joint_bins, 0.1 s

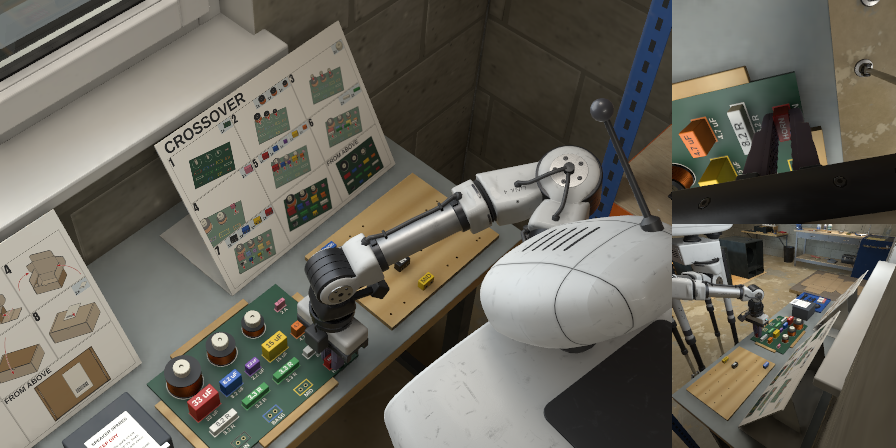R joints 66 108 -93 141 99 -74 156, 547 23 791, 0 -1 -100, -99 -12 0, 13. Torso joints 518. Base. Camera -130 546 2180, 50 -39 -77, -61 -79 0

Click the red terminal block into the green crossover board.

128 128 128 128 128 128 128 64 128 128 128 128
